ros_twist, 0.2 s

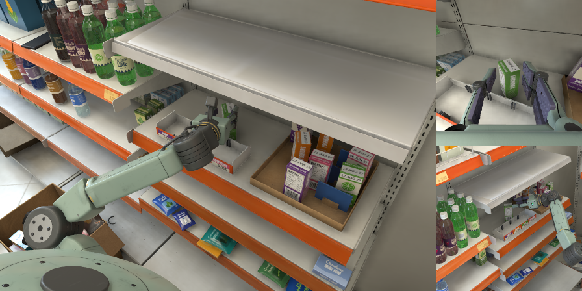R 779 -8 886, 95 -6 -29, -7 -100 -1, 48. Base. Camera 70 -172 1417, 72 19 -67, 22 -97 -4

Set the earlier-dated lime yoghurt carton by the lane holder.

twist: {linear: {x: -0.006, y: -0.034, z: -0.009}, angular: {x: -0.03, y: 0.00, z: 0.68}}
gripper: {position: 0.048}
cmd_vel: {linear: {x: 0.000, y: 0.000}, angular: {z: 0.00}}
